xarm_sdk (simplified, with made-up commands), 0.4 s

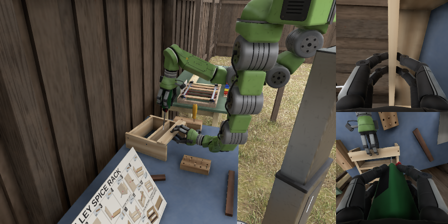R 509 197 326, 11 5 -99, -28 96 2, 17, tips 20 -16 144, 18 18 145, -18 18 146, -18 -18 145. L 537 108 111, 93 36 -1, 0 -1 -100, 8, tips 18 12 146, 18 -12 146, -18 -12 146, -18 12 146. Base. Camera -292 890 790, 68 -60 -43, -65 -76 3
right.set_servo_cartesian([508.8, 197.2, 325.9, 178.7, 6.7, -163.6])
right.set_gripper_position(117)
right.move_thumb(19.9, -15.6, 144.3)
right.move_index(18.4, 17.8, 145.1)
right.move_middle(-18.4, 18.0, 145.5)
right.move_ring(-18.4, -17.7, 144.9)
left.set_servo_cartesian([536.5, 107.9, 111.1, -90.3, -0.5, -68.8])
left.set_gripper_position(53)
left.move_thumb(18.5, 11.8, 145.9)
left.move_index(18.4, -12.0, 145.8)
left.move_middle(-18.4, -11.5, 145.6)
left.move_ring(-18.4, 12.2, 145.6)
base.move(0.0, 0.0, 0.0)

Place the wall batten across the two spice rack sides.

right.set_servo_cartesian([500.6, 234.5, 302.0, 178.4, 1.6, -153.4])
right.set_gripper_position(19)
right.move_thumb(18.5, 13.2, 127.5)
right.move_index(18.4, -24.2, 117.1)
right.move_middle(-18.4, -23.1, 121.4)
right.move_ring(-18.4, 22.3, 120.9)
left.set_servo_cartesian([536.4, 107.7, 111.5, -90.2, -0.3, -68.8])
left.set_gripper_position(0)
left.move_thumb(18.4, -20.3, 126.3)
left.move_index(18.4, 31.9, 112.8)
left.move_middle(-18.4, 31.3, 111.8)
left.move_ring(-18.4, -31.1, 113.7)
base.move(0.2, -0.1, 0.0)
